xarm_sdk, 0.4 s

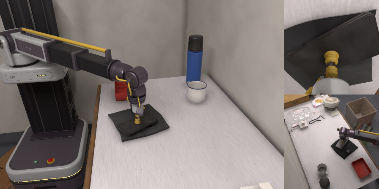R 603 617 773, 2 -4 -100, 25 -97 5, 40. Camera 1309 583 1289, -87 7 -49, 11 99 -5
arm.set_servo_cartesian([602.6, 617.4, 773.2, 177.4, -0.7, 14.7])
arm.set_gripper_position(850)

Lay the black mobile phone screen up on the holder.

arm.set_servo_cartesian([601.5, 615.7, 803.6, 180.0, -4.3, 14.7])
